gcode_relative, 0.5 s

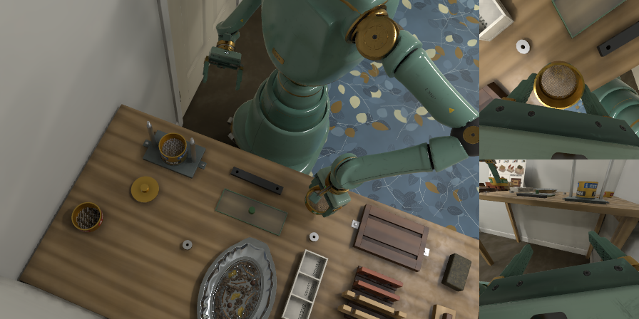R 290 -110 768, 63 76 -13, 76 -59 27, 110. L 305 437 865, 14 -3 -99, -21 -98 0, 83. Base. Camera 781 584 2083, -26 -29 -92, -82 56 6

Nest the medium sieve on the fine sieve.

T2 G91 G1 X59.9 Y-85.3 Z47.2 A0.1 B0.2 C-0.7 S73.1
